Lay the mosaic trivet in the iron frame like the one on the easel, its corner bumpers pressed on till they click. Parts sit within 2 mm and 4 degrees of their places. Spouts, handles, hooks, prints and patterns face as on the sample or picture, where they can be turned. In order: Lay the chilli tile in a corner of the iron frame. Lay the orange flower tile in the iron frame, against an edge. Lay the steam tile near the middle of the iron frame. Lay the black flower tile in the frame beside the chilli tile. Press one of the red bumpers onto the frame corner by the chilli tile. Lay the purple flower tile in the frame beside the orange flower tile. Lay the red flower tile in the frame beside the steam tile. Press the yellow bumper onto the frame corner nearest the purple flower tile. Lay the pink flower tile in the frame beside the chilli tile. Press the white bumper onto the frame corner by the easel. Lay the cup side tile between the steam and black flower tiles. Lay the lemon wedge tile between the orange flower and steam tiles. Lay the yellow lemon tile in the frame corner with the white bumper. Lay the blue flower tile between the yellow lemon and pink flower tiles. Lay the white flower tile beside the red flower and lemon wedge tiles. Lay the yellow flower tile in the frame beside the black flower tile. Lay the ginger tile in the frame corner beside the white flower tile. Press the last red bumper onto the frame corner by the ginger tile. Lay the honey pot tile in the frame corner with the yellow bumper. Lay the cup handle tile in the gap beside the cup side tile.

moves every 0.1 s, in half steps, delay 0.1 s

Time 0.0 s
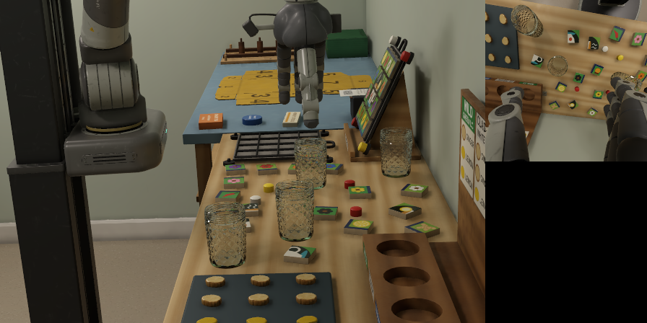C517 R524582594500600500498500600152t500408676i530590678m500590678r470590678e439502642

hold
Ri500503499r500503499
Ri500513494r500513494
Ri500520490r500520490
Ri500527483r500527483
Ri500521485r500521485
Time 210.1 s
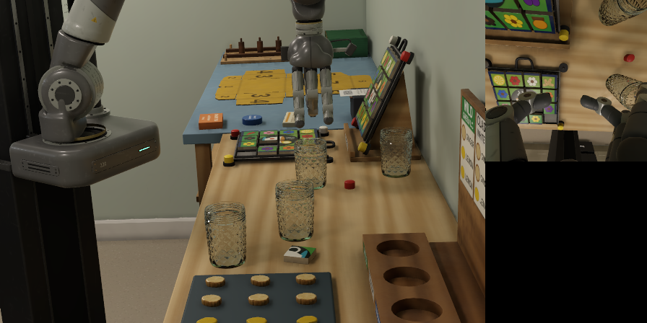C517 R537608686500600498495498400048t500463658i530625657m500535660r470616664e448499672

R534496397496500501500
R532506397r500506495
R531518400498498499500
R530538406r500505496
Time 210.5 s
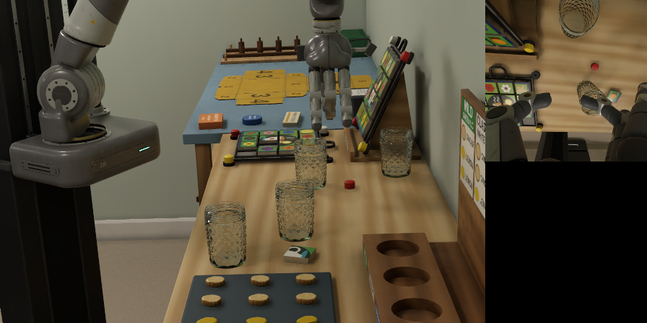C517 R543609666499600497495497400048t500463658i530625657m500535660r470617664e453502665

R529554417496500499500r500505496
R521574435r500505496
R513584460r500505496
R505570480
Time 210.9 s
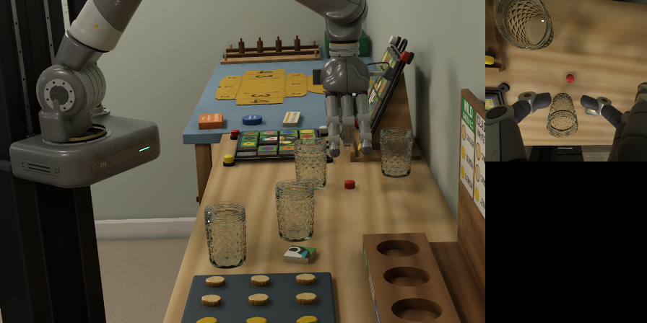C517 R549622650499600495496495400048t500463658i530625657m500535660r470622659e463509660

R502546493
R500522500r500502498
hold
hold
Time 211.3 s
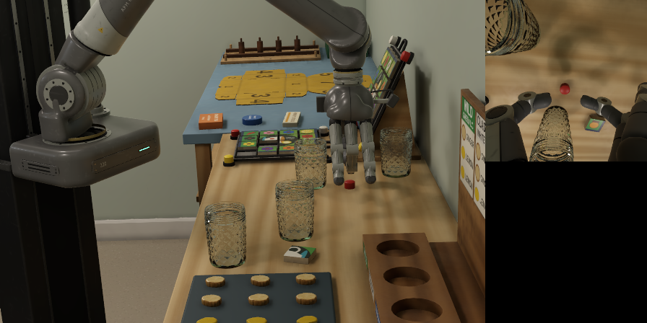C517 R549631648500600495496495400048t500463658i530625657m500535660r470623659e465511659

R498498500
hold
hold
R500508500500498500500t500504500m500496500r500502498
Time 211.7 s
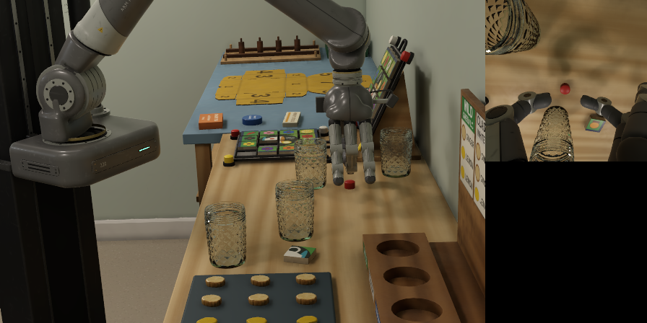C517 R549631648500600495495495400048t500463658i530625657m500535660r470623659e465511659

R500516502500496500500t500505500m500495500
R500526502500496500500m500495500
R498532500t500504499m500495500
R498530500500498500500t500504499m500497499r500502498
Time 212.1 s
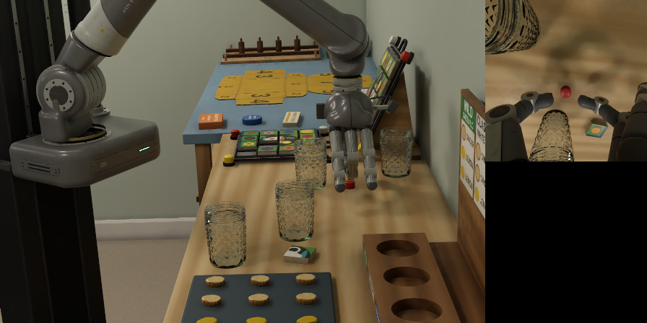C517 R549636648500600495498495400038t500468658i530625657m500529660r470622659e467512659

R500522500t500509497i500496503m500488495r500499500
Rt500502499i500499500m500496499r500502498
Rt500506497i500496504m500489496r500501499
Rt500499501i500503498m500505503r500503497
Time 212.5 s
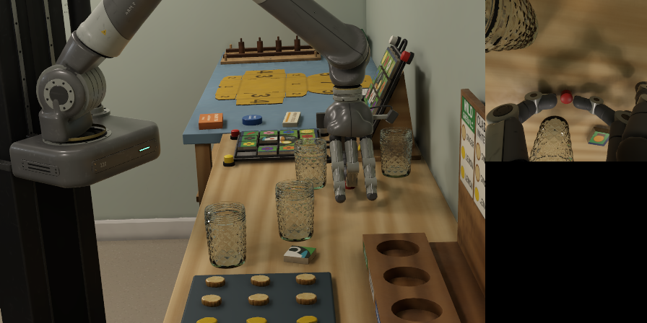C517 R549639648500600495498495400024t500473656i530622659m500521657r470619662e468514659

Rr500505496
Rt500497502r500503497
Rt500504501m500496501r500506494
Rt500506500m500495500
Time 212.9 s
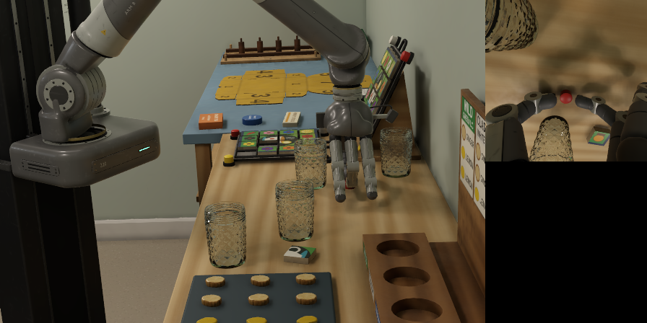C517 R549639648500600495499495400029t500473658i530624657m500525660r470618662e468514659

Rt500506500m500495500
Rt500504500m500495500
Rm500495500
Rt500503500m500495500
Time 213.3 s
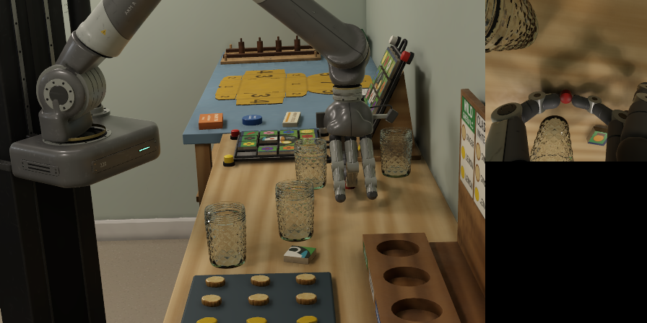C517 R549639648500600495499495400017t500478658i530624657m500518660r470619662e468514659

Rt500500499m500498499
Rt500501498i500498501m500496497r500504497
R500502500t500503498i500497503m500494497r500502498
Ri500496503r500501499
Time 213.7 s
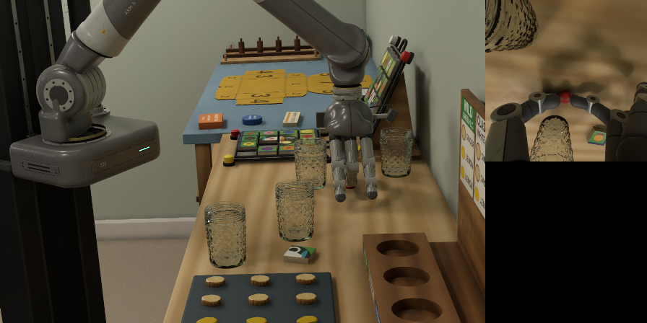C517 R549639648500600495499495400015t500478657i530622659m500517659r470621661e468513659

Ri500494505r500499501
Rt500504499r500495504
Ri500494505m500494498r500496503
Rt500505498i500495504m500493497
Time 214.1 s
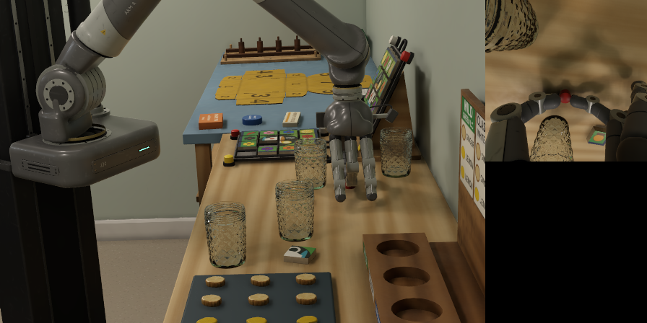C517 R549639648500600495498495400014t500479658i530616664m500517659r470617664e468513659

Rm500492497r500496502
Rt500506497m500491496r500495504
R500500500m500490496r500493505
R498486500
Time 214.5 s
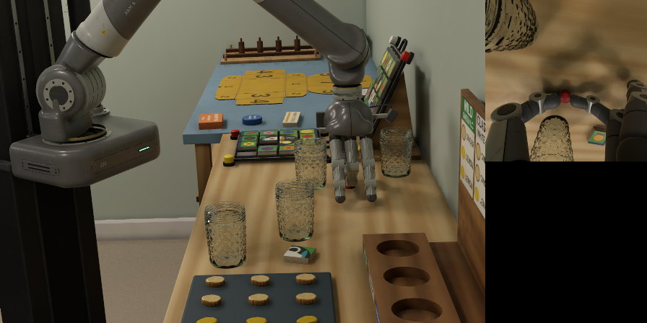C517 R549638648500600495498495400014t500479658i530613667m500516660r470610668e468513659

R498470507500498500500t500507497i500498501m500489495r500497502
R496452532500486502500t500508496i500497502m500488494r500497502
R493446564500476502500t500509496i500496502m500487493r500497502
R497454589500468502500i500495503m500486493r500497502
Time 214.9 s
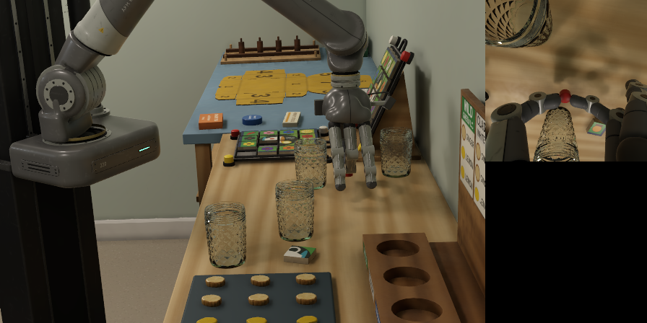C517 R548630655500600495508495400014t500479658i530610669m500516660r470607670e464509661

R503468602500468502500t500510495i500495503m500485492r500497501
R510486599i500494504m500484492r500498501e509504527
R510496590500500502500i500494503m500483491r500496502e514510525
R500500574500510502500t500511494r500495503
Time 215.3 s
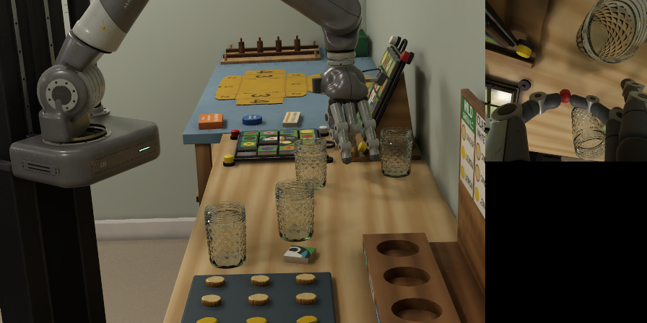C517 R550625677499600495521495402014t500479658i530603673m500516661r470604672e464509668

R489500563500518500500i500496502m500482490r500495503
R483498556500524500500i500495502r500496502
R479500550502528500500
R480504544501532498500
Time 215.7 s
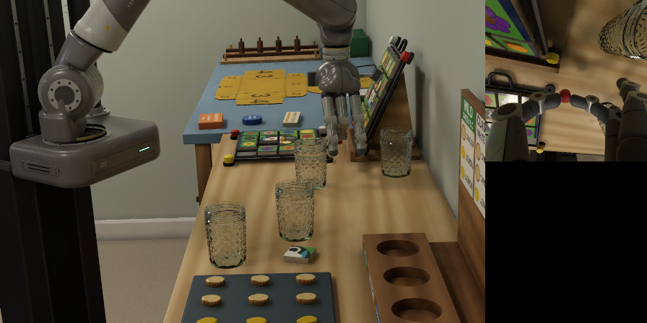C517 R546625690498600495504495400014t500479658i530597675m500516661r470598675e463508674

R480506534500534498500i500498501r500498501
R483514523500538498500
R485524516500540500500
R492530508500530500500
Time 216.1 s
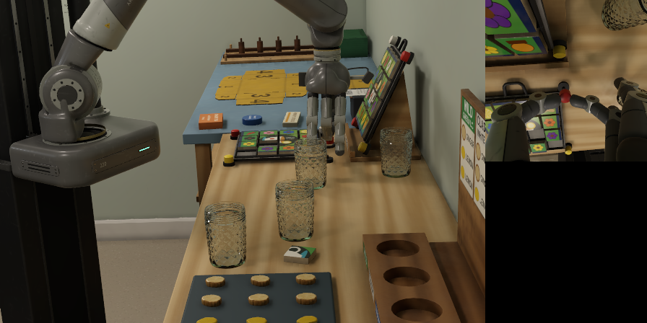C517 R542629696498600495473495404014t500479658i530595676m500516661r470597676e462508678

R496530501500516498500
R498518499
R500506498500502500500
R500500500
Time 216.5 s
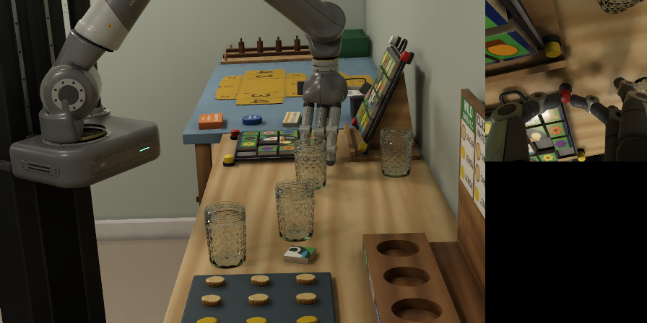C517 R542633696498600495468495405014t500479658i530595676m500516661r470596676e463509679

hold
hold
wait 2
R498504499500498500500
R496508499
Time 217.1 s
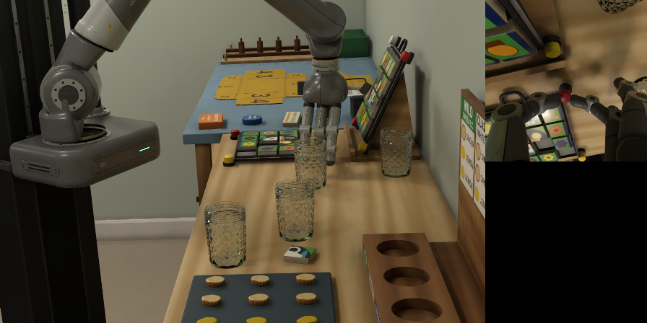C517 R542633696498600495469495405014t500479658i530595676m500516661r470596676e463509679

R498514499
R500516498
R500516500
R498514500
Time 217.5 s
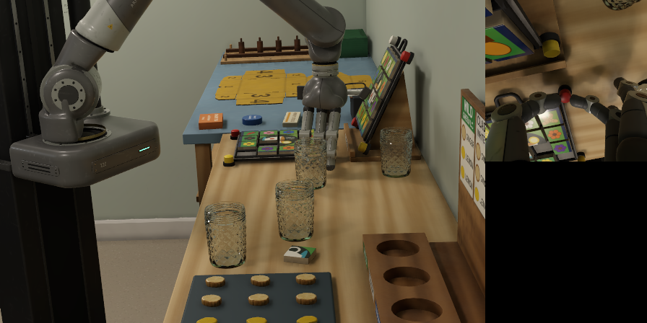C517 R542636695498600495469495405014t500479658i530595676m500516660r470596676e465510679

R498510500
hold
hold
R498516500t500517491i500502499m500474484r500500499
R498522500t500521487m500468477
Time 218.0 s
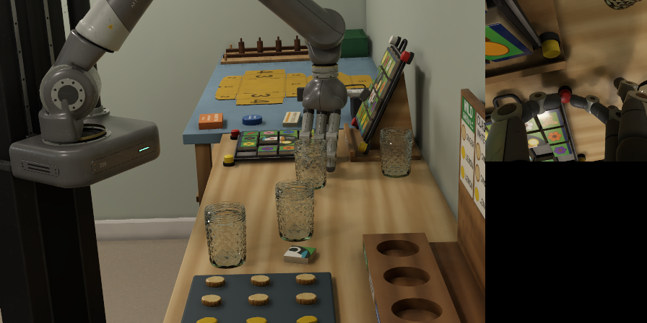C517 R542636695499600495469495405014t500479658i530595676m500517660r470596676e465510679

R498530500i500501500m500467476r500499500
R498538500t500522487i500499500
R498544499
R498548499
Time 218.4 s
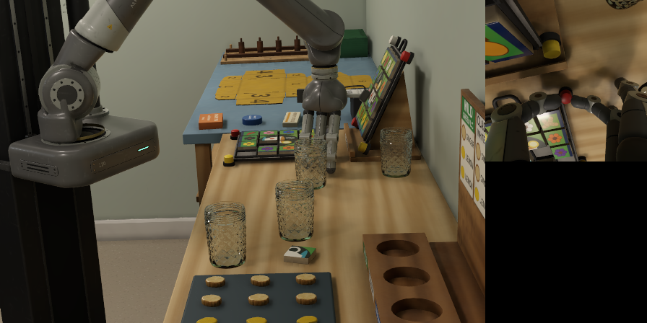C517 R542637696500600496469496405015t500480656i530595676m500519658r470595676e466510679

hold
R495546497t500520490m500465481
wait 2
R495538497t500517493i500499501m500468485r500499501
R495528497t500515494m500471488
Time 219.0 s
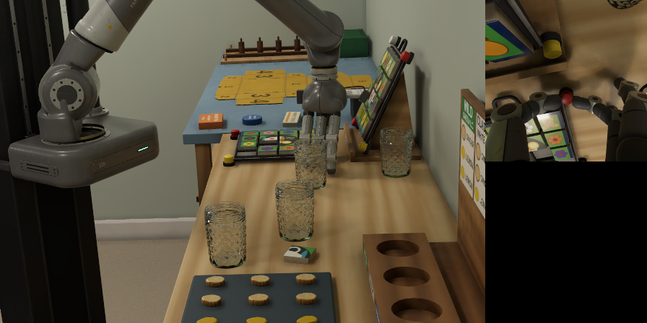C517 R542638696500600496469496405016t500480655i530595676m500519657r470595676e465510679

R495514497t500514495m500474489
R495500497t500513495m500476490
R498494499t500512495m500477490
R498490499m500479490
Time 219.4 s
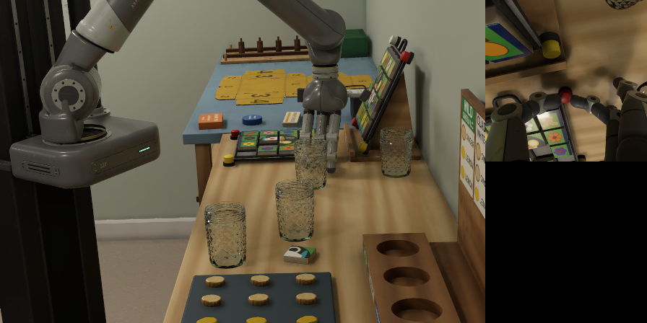C517 R542637695498600495469495405014t500479658i530594677m500517660r470594677e465510679

R498490500i500501500m500480489
R498492500m500481488
Rt500512492m500482488
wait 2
Rt500506497m500491495
Rt500500501m500499500
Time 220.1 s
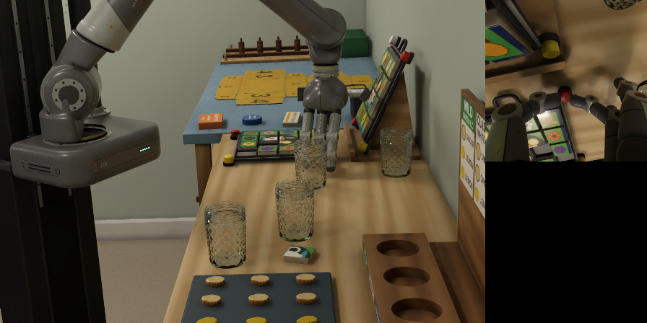C517 R542636695498600495469495405013t500479659i530595677m500516661r470594677e465510679

Rt500498500m500502500
Rt500497500m500503500
Rt500495500m500505500
Rt500489499i500514492m500512499r500515492
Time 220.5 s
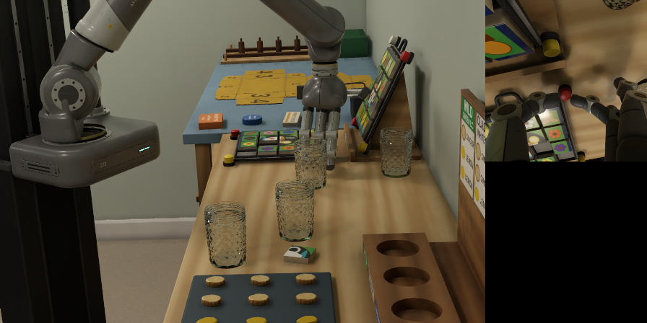C517 R542635695498600495469495405019t500476659i530595677m500519661r470594677e464509679

Rt500486500i500517491m500516499r500517491
Ri500519489r500517490
Ri500514490r500515490
Rr500512491
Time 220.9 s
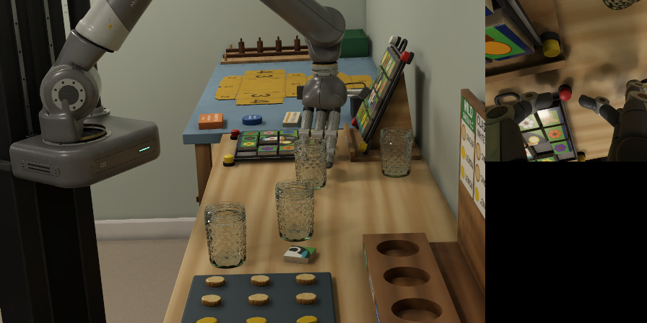C517 R542635695498600495469495405046t500464659i530616665m500534660r470615665e464510679

Rt500499499i500505496r500509492
Rt500500499i500505496r500505495
R500492500i500505496r500503497
R500476500i500505495
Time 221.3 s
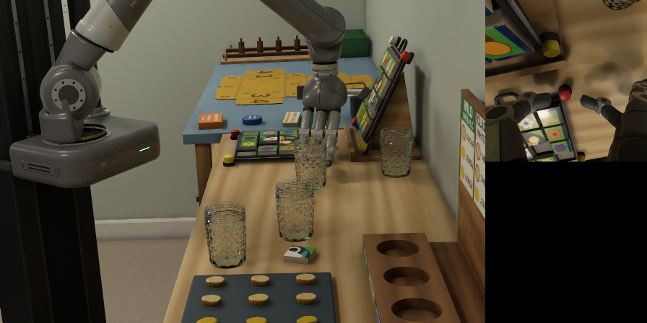C517 R542635695498600495469495405048t500463658i530621661m500534660r470620661e464509679

R500450498500498500500i500504496
R499420494500496500500i500504496
R501400485500492500500i500503497r500505496
R500392475500486500500
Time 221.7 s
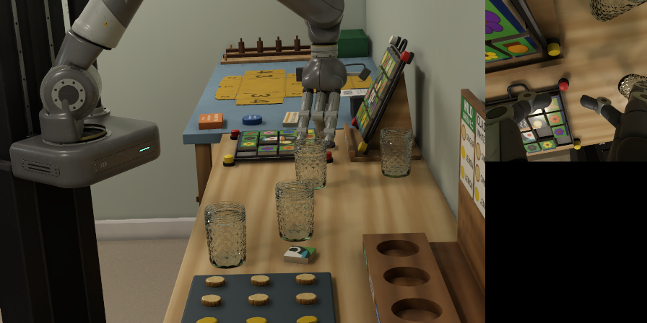C517 R542616693499600495473495404048t500463658i530620661m500534660r470623658e457504678

R503396462500476502500r500503497
R503402446500466502500i500503497
R501416430502456501500i500503497
R497430414502446501500i500503497
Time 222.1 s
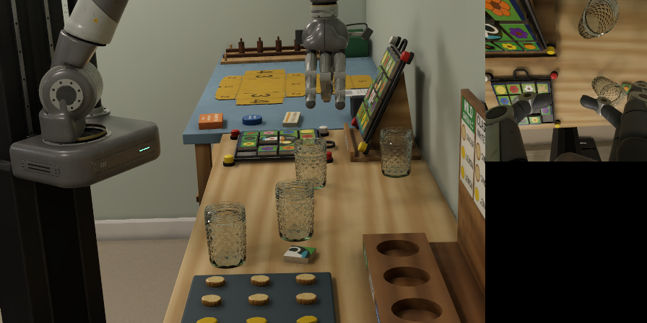C517 R542597683500600496497496400048t500463658i530618663m500534660r470625657e448499673

R491448403500440502500i500507494
R485468399500434500500
R478484394500430500500i500507493
R468498395500428500500i500503497
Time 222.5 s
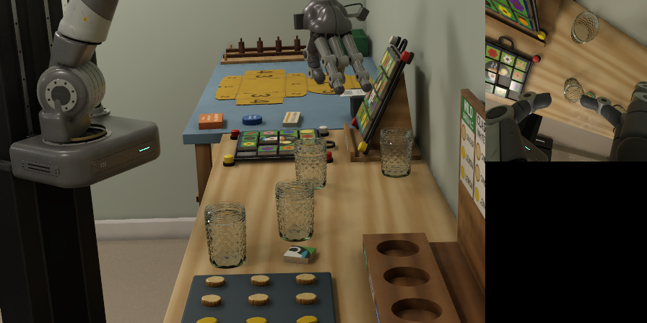C517 R539589660502600497545497411048t500463658i530623658m500534660r470625657e442496666

R462514396500428500500i500502498
R455530402498430500500i500503498
R454550413498436499500i500504496
R457570426498444499500i500502498
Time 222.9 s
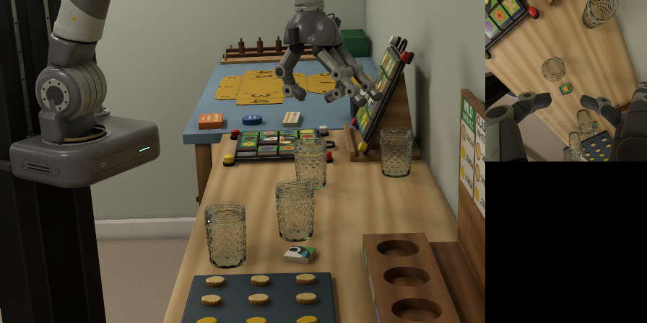C517 R530596639504600499584496445048t500463658i530624658m500534660r470625657e436495660

R460584440498456500500
R469598456498468500500
R478604470500478498500
R485604481500486498500
